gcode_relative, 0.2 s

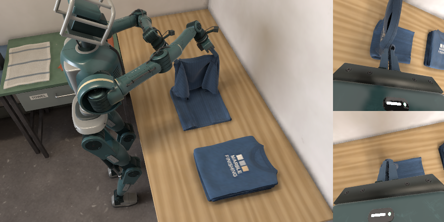R 664 84 1083, 58 -11 -81, -1 -99 13, 5. L 445 84 1083, 58 -9 -81, 0 -99 11, 4. Base. Camera 158 -1109 2114, 12 64 -76, 98 -22 -3

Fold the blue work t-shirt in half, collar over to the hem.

T1 G91 G1 X-0.5 Y-4.9 Z-4.2 A0.0 B0.0 C0.0 S0.0
T2 G91 G1 X-0.4 Y-5.0 Z-4.1 A0.0 B0.0 C0.0 S0.0
